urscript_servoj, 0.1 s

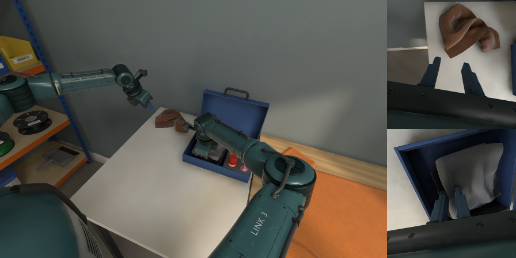R joints 89 24 -104 77 77 -66 -33, 598 -124 38, 30 -1 -95, 95 -1 30, 14. L joints 93 30 -97 65 85 -60 21, 678 183 127, 45 -13 -89, -29 -96 0, 40. Torso joints 362. Base. Camera 78 -235 605, 73 24 -64, 35 -93 5
servoj([1.5542, 0.4264, -1.8076, 1.3356, 1.3474, -1.1578, -0.5677]) # right
rq_move(221) # right
servoj([1.6281, 0.5184, -1.6991, 1.1345, 1.4866, -1.0458, 0.3678]) # left
rq_move(162) # left
set_torso([0.362])
set_base([0.000, 0.000, 0.0000])

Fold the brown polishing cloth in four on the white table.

servoj([1.5500, 0.3783, -1.7651, 1.2063, 1.4947, -1.2688, -0.7028]) # right
